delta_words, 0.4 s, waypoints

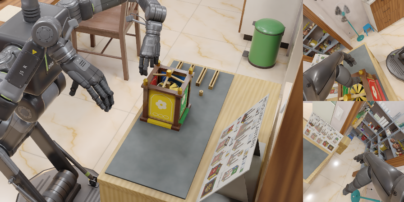R -143 753 911, 0 100 0, 94 0 -35, 96, tips 15 -12 123, 21 106 124, 4 106 125, -13 107 122, -28 104 102. L 9 997 1400, 0 100 0, 19 0 98, 44, tips 15 -17 125, 24 -75 126, 7 -76 126, -10 -40 62, -22 -40 56. Base. Camera 2119, 2 64 77, 100 -3 0

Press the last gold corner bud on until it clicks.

R right 0 L left 30 up 53 away 55 tipaway 0 open 19t500509499i500490499m500492499r500500502l500501504 B500500500
